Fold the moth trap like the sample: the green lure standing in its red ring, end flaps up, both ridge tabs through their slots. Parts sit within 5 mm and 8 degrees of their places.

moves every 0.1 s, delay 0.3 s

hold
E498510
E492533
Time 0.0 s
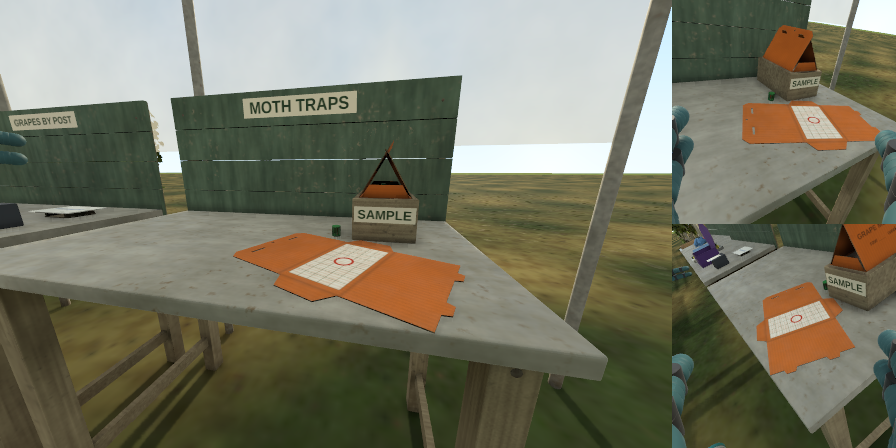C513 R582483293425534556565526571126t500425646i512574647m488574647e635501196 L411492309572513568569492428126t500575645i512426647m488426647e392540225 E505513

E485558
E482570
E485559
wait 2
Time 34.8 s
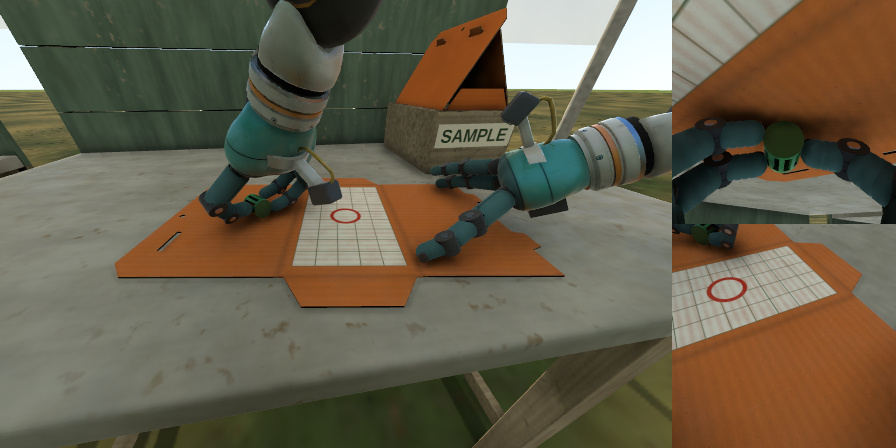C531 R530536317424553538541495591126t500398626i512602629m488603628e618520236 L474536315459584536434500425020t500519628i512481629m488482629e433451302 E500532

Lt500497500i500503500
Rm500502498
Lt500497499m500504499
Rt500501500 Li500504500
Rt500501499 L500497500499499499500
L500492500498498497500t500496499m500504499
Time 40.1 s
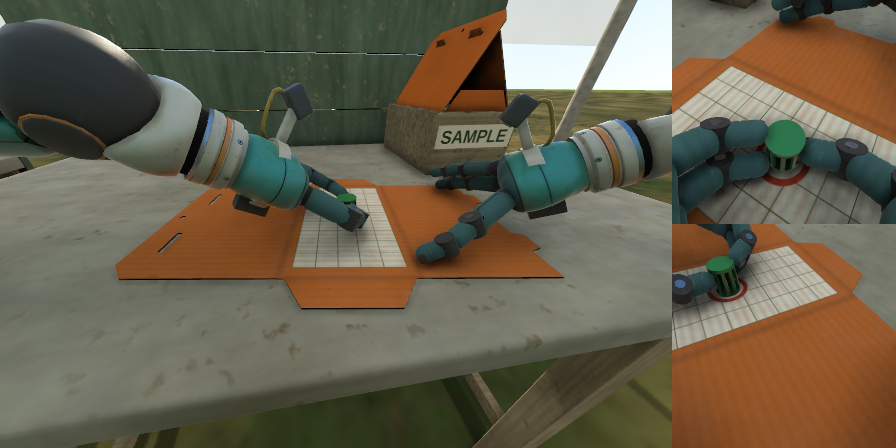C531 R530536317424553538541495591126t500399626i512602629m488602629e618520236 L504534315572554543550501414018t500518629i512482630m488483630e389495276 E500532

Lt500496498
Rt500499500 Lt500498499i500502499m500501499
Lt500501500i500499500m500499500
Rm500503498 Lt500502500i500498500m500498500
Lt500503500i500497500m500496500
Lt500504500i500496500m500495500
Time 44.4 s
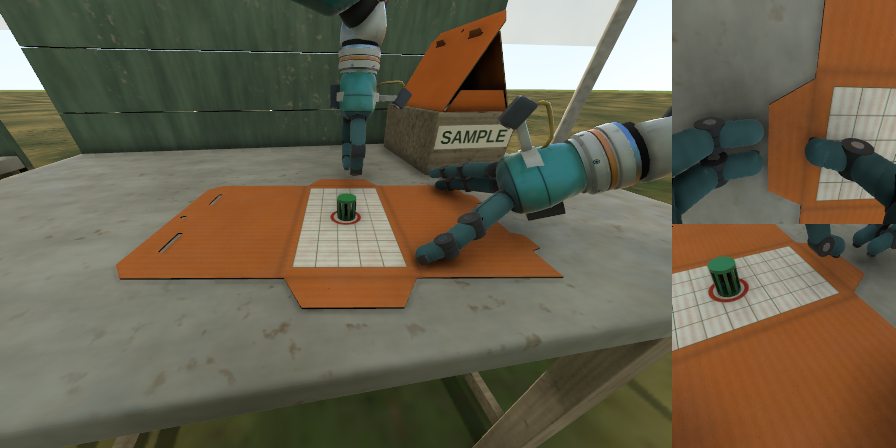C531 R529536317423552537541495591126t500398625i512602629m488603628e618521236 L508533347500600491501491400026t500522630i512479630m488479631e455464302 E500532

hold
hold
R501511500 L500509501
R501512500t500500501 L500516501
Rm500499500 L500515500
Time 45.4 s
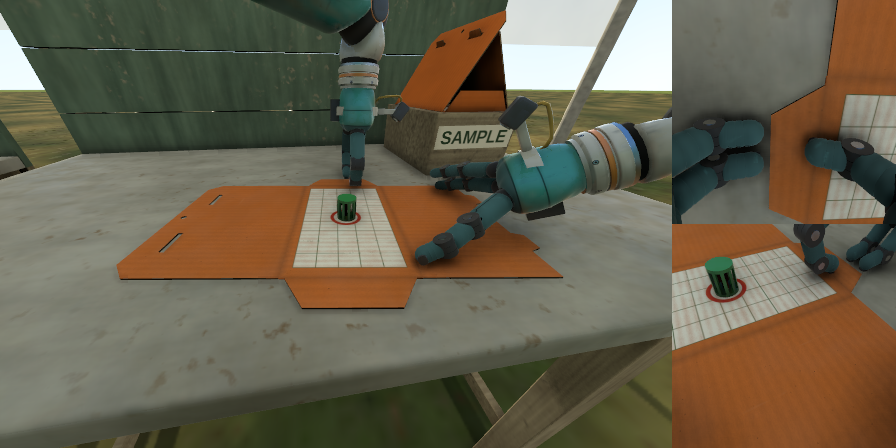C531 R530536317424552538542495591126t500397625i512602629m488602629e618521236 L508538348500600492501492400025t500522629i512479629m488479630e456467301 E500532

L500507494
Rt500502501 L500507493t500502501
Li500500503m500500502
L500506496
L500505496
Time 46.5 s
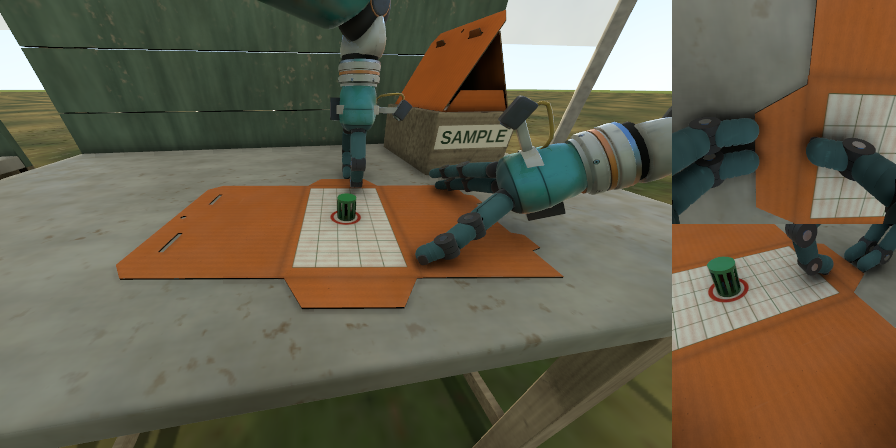C531 R530536317423552537541495591126t500398625i512602629m488603628e618521236 L508537345500600493501493400029t500522630i512476632m488476632e453466302 E500532

L500500497i500506499m500506498
L500499497i500506498m500506497
L500498497i500507498m500507497
Rm500498501 L500497496i500508497m500507496
L501497496i500508497m500508496
Rt500502502 L501498496i500508496
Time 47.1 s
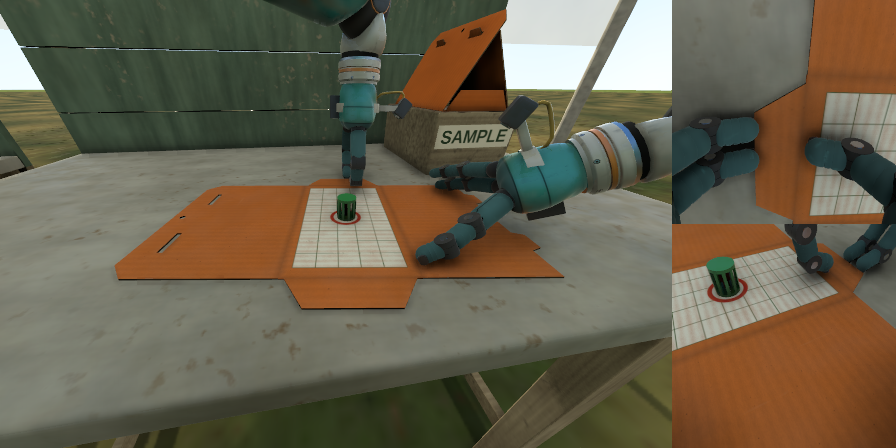C531 R529536317423552537541495591126t500398625i512602629m488603628e618520236 L508537345500600492501492400029t500522630i512476633m488476633e453465302 E500532

L501500496499500500500i500509496m500508496
Rt500503502 Li500509496m500508496
Li500509496m500508496
Li500508496m500508496
Li500508496
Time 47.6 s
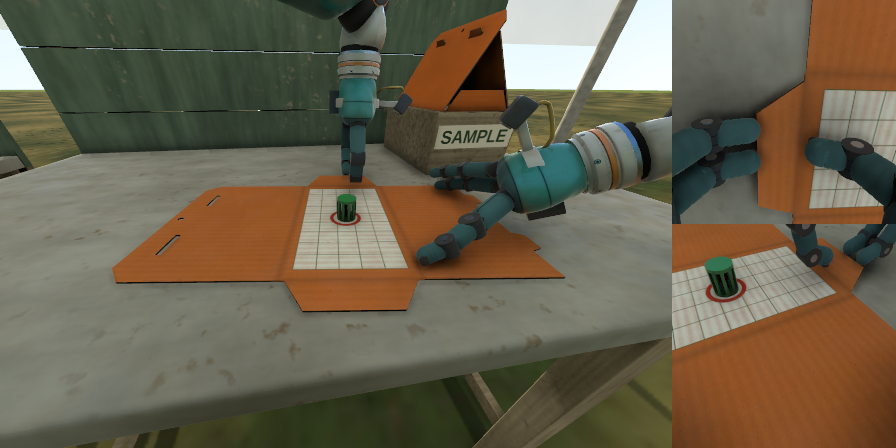C531 R530536316423552537541495591126t500397625i512602629m488602629e618520236 L508535344500600492502492400027t500522630i512477632m488478631e452464302 E500532

Rt500504503 Li500508496
L501503499i500508496
L500505504499500500500
Rm500500499 L500508507
L500510505i500505498m500504499
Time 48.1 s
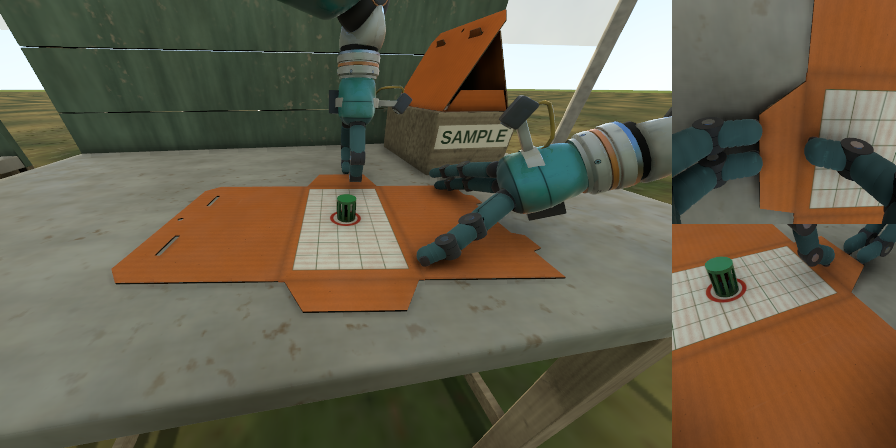C531 R530536316423552537540495591126t500397625i512602629m488602629e618520236 L508535345500600492502492400026t500522630i512479630m488479630e452464302 E500532

L500509502i500502500m500501500
Rt500505503m500501499 L500507498i500500501m500499501
L500506496i500499501m500498501
L500506494t500501501i500499501m500498501
L500504493i500499501m500498501
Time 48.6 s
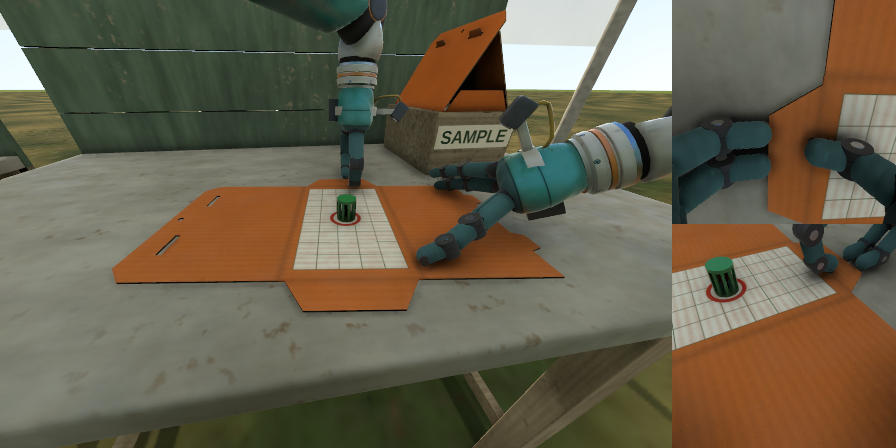C531 R530536317423552537541495591126t500397625i512602629m488601629e618520236 L508538347500600491502491400020t500522629i512484628m488484628e454467302 E500532

L500502493t500503502m500499502
L501499494i500501501m500500501
L501496495t500501500m500501501
Rt500504503 L501494494t500499500m500503500
L500492493i500505499m500504499
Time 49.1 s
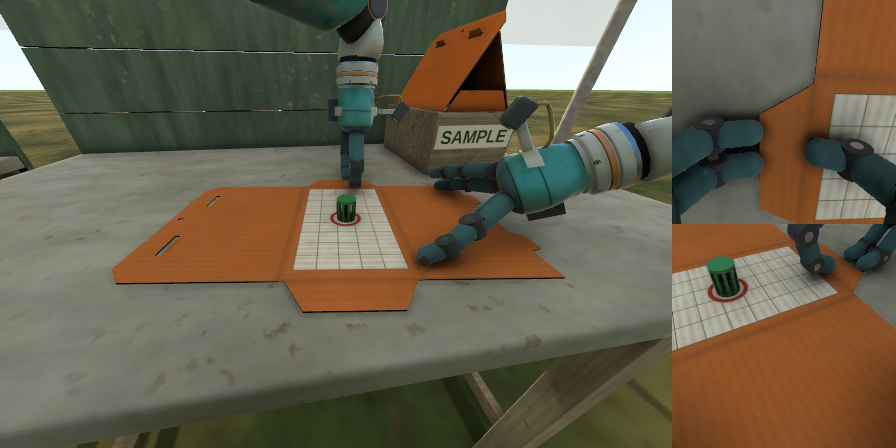C531 R529536316423552536540495592126t500398625i512602629m488603628e618520236 L508538345501600492502492400026t500522629i512478630m488479630e452466302 E500532

L500492491i500507498m500506498
L501493490i500508497m500507497
L501496489i500509496m500508496
Rm500499500 L501499487i500510496m500509496
L501502485497500501500i500510497m500509497
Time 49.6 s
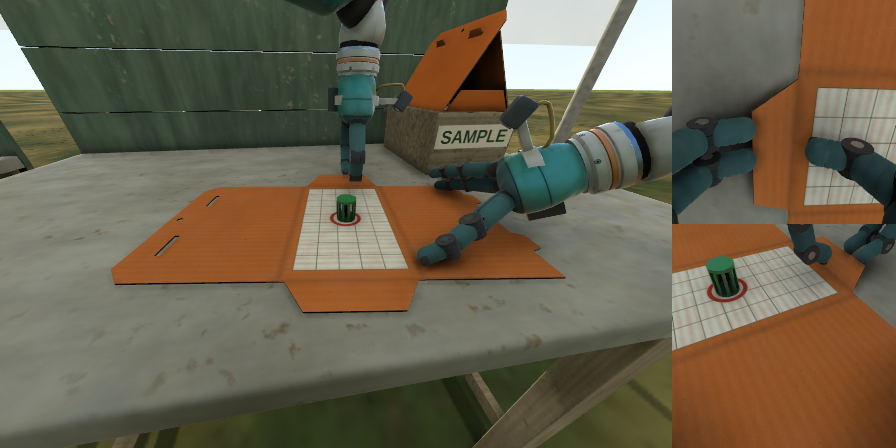C531 R529536316423552536540495592126t500398625i512602629m488603628e618520236 L508534343501600492502492400030t500522630i512474633m488474633e450463302 E500532

L501505485496500501500
L501507490494500500500t500497499i500504502m500504502
L500507496491500500500
Rt500505504 L501508497489500500500t500496500i500499504m500499504
L501509496489500500500t500501500i500496503m500497503
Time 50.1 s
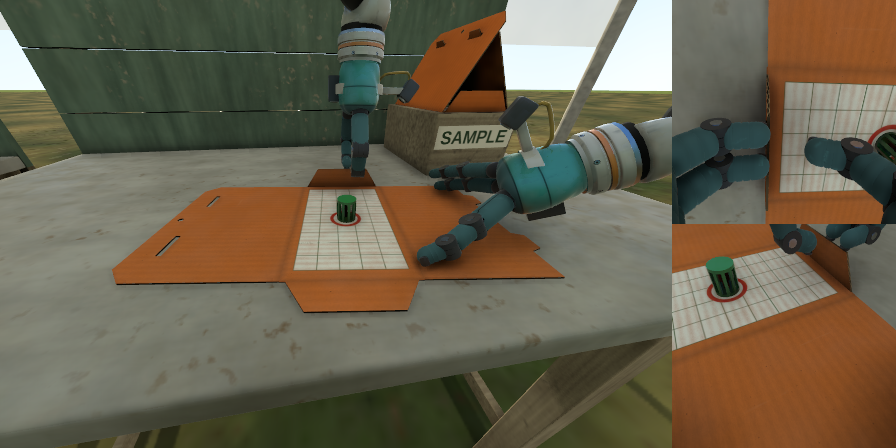C531 R530536316423552537540495591126t500398625i512602629m488602629e618520236 L508531338500600491502491400020t500522630i512485627m488485627e447461303 E500532

L501508495490500500500t500499499i500499501m500500501
L500509495492500500500t500499498i500501500m500501499
Rm500501500 L500510495495500500500t500496498i500503499m500503499
Rm500501499 L500509497t500496498
L500507498t500496499
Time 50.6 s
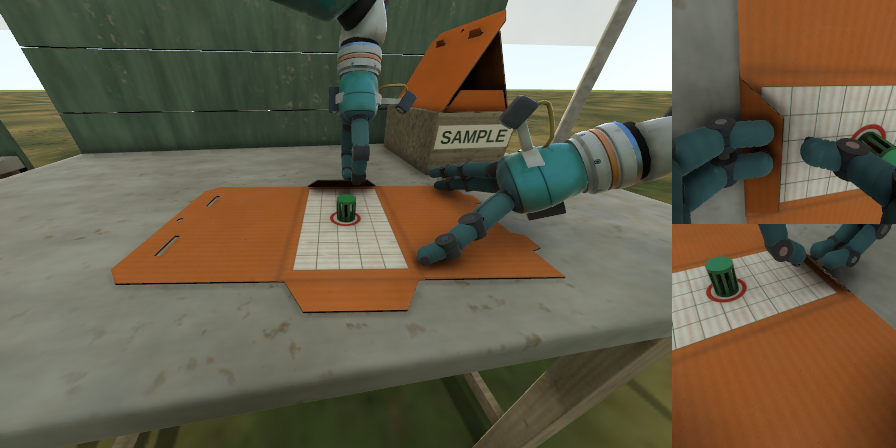C531 R530536316423552537540495591126t500397625i512602629m488602629e618520236 L508534334501596474502474404017t500519629i512485630m488486630e452466302 E500532

L500505499t500500502i500497502m500497502
Li500496503m500496503
Rt500506504
L500503500t500507501i500489504m500489503
L500498500500500500500i500488503m500487503
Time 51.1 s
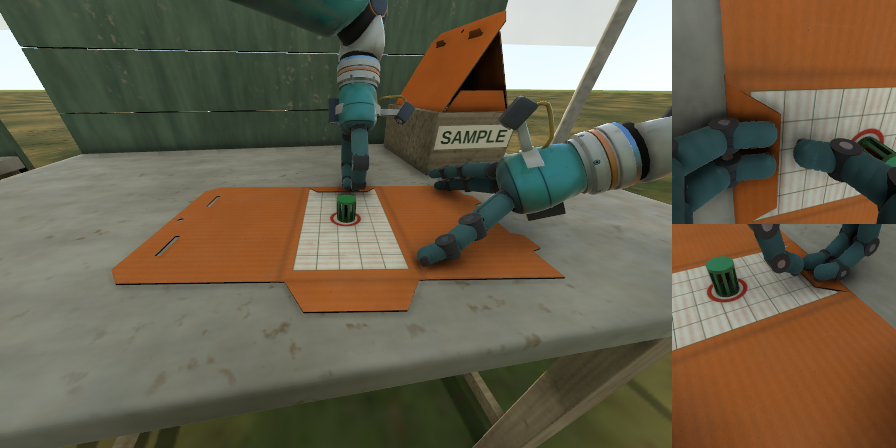C531 R529536316423552536540495592126t500398625i512602629m488603628e618520236 L508536333501595470502470405010t500515628i512488628m488488629e453468302 E500532

Rm500499500 L500491500502500500500t500505500i500487503m500487503
L500482499504500501500i500490502m500491502e490482501
Rm500499501 L500478491506500501500
L501482478508500500500i500499500m500503499
L501490464509500500500i500505499m500505498
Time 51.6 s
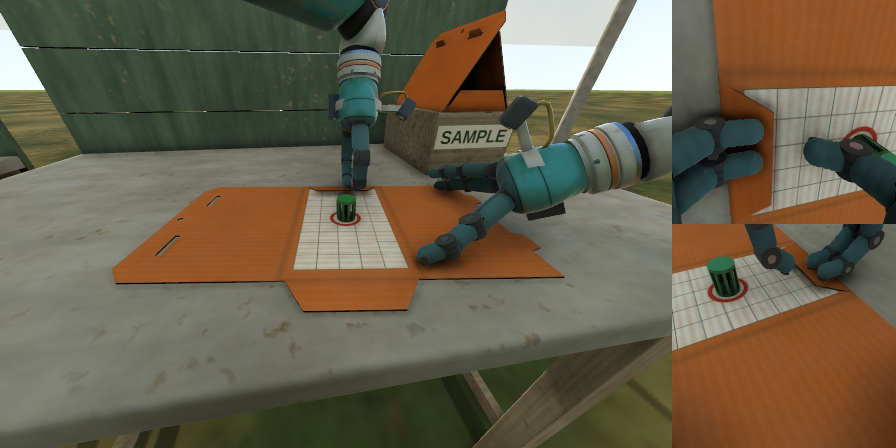C531 R529536316423552536540495592126t500398625i512602629m488603628e618520236 L508534332501596471502471404027t500522630i512477631m488477631e451467302 E500532

Rt500505504 L501495452510500500500i500506499m500505499
L501499446510500500500
L501499444510500500500i500503499m500502500
L502500445510500500500e500483498
Rm500498502 L502501446509500500500
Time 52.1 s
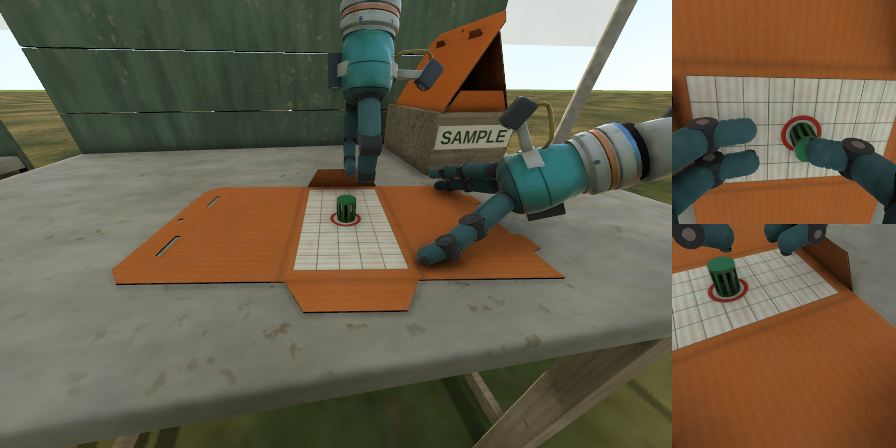C531 R529536316423552536540495592126t500398625i512602629m488603628e618520236 L508526317500599487502487401028t500522629i512476631m488477631e439456303 E500532

L501505454507500500500
Rm500497502 L501513466505500500500
L501519478503500500500
L501520490
L500516497
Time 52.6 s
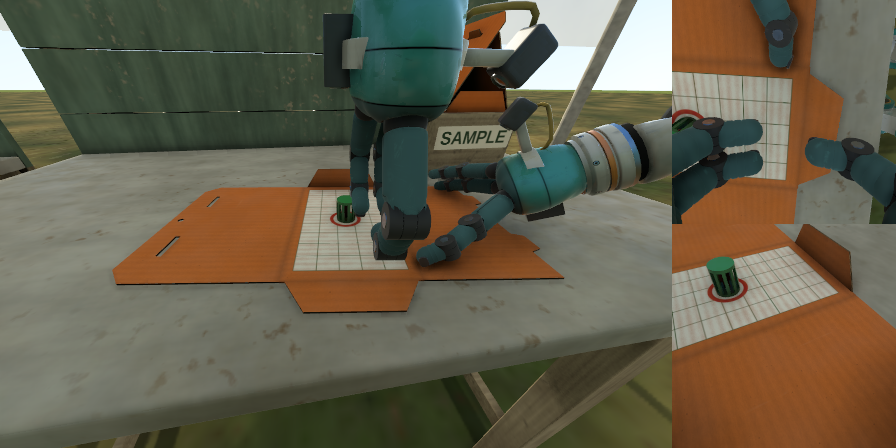C531 R529537316423552536540495592126t500398625i512602629m488603628e618521236 L509526288500600506502506400026t500522629i512479631m488479631e439449302 E500532

hold
hold
hold
R501513501 L500506500
L500511499
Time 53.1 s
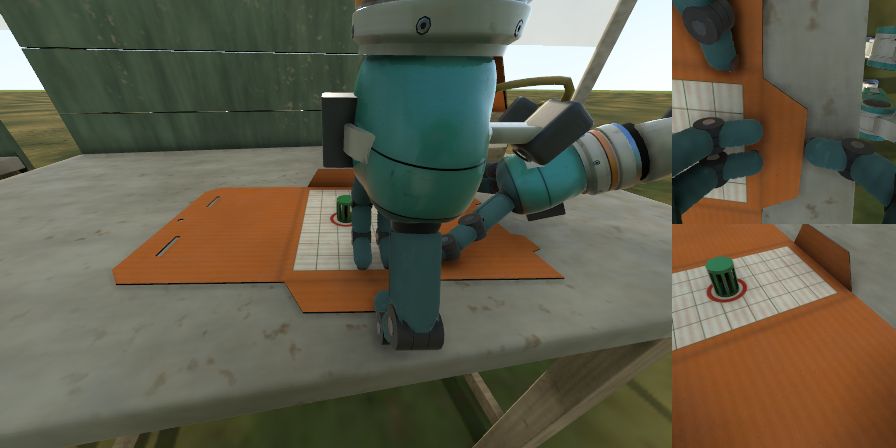C531 R530536316423552537540495591126t500398625i512602629m488602629e618520236 L509534281500600509502509400026t500522629i512479631m488479631e443453302 E500532

L500512500
L500509502
L500506505
L500505508
L500505509t500501502
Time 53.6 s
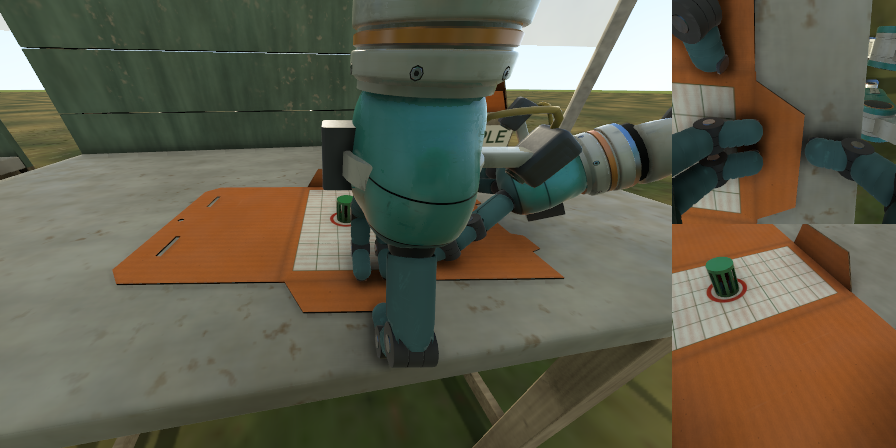C531 R530536316423552537540495591126t500398625i512602629m488602629e618521236 L509538281500600508502508400026t500522629i512479631m488479631e444456303 E500532

L500505509
L500505509501500501500t500500501i500501500m500501500
L500505510t500497500i500502499m500503499
L500504509t500495500i500503499
L500503508
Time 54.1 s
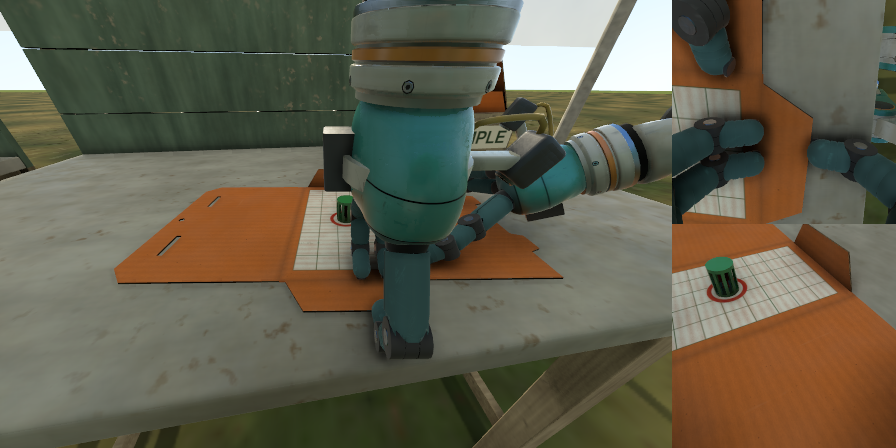C531 R530537317423552537540495591126t500398625i512602629m488602629e618521236 L509538283500600508502508400027t500524628i512479630m488480630e443456303 E500532

hold
L500502507t500496501i500497501m500497501
L500501507t500495501i500497501
L500501507t500494501m500497501
L500501506t500492501
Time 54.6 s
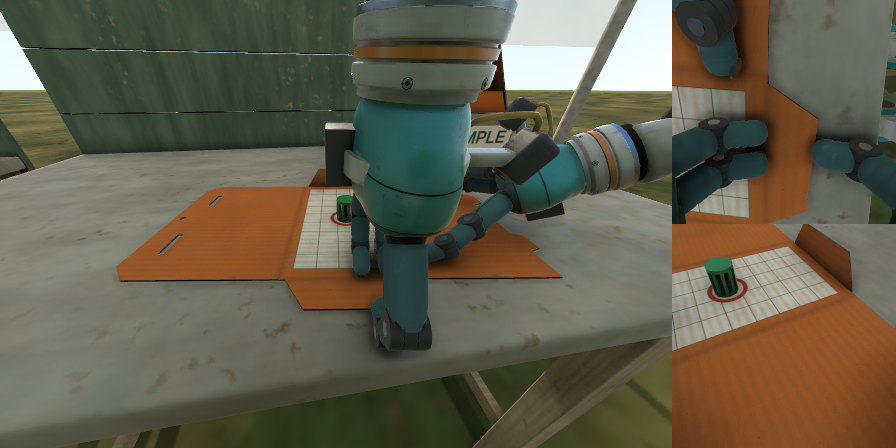C531 R530536317423552537541495591126t500398625i512602629m488602628e618521236 L509538284500600508502508400027t500526629i512482629m488483629e443456303 E500532

L500500506t500491500
L500499506t500491499
L500499507t500490497
L500498507t500490496
Rt500505505 L500497507t500489495
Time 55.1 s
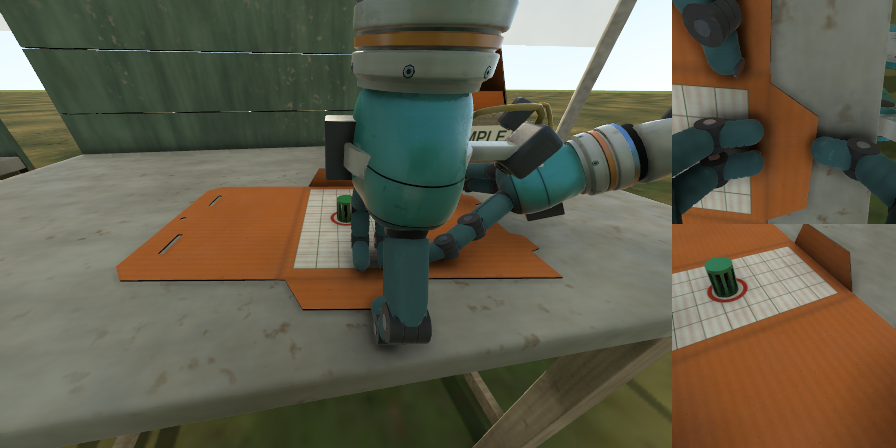C531 R530536317423552537541495591126t500398625i512602629m488602628e618521236 L509537284500600508502508400029t500526632i512479630m488480630e443455303 E500532

L500496507
L500496508t500488494
L501497508e499494500
Rt500504503 Lt500488493
Lt500488493
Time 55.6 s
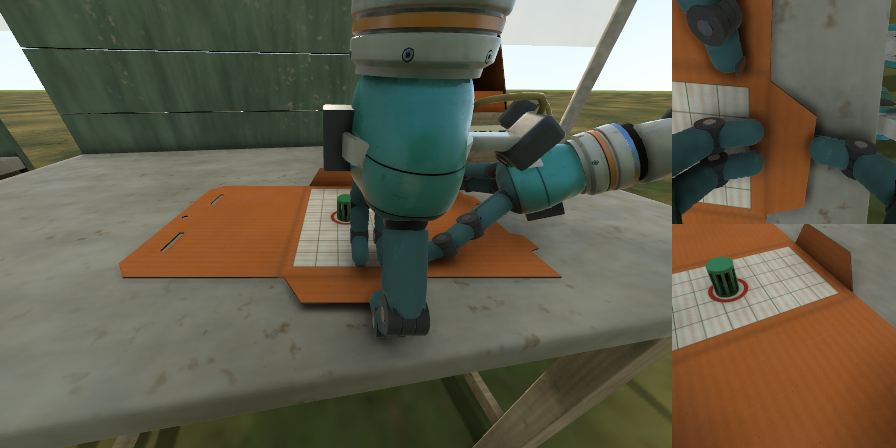C531 R530536317423552538541495591126t500399627i512602629m488603628e618521236 L509535284499600508502508400028t500525632i512479630m488479630e442454303 E500532

Lt500488493
Rt500503502 Lt500489493
hold
hold
Rm500497502 L500503503501500500500
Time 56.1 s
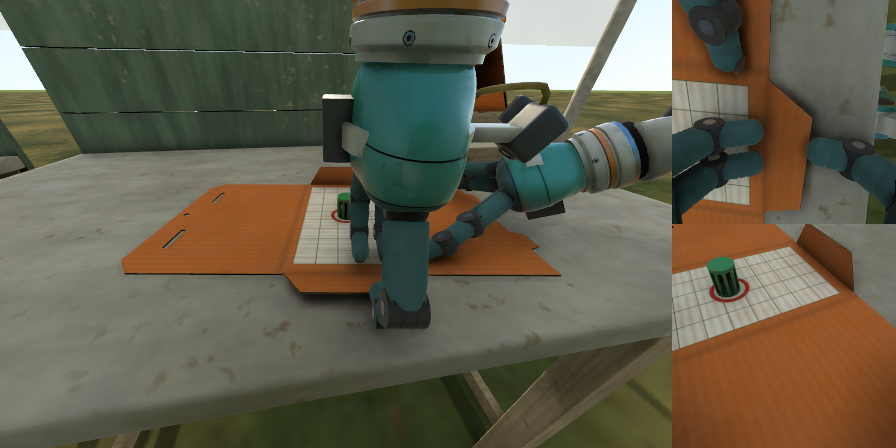C531 R530536317423552538542496591126t500399627i512602629m488603628e618521236 L509535284499600508501508400026t500522630i512479630m488479630e443453303 E500532

Rt500503502 L500506499501501500500t500491496
L500510499t500492498
Rt500503502 L500511501t500495499
L500508505t500496500
Rt500502502 L500505508500500500500t500497500
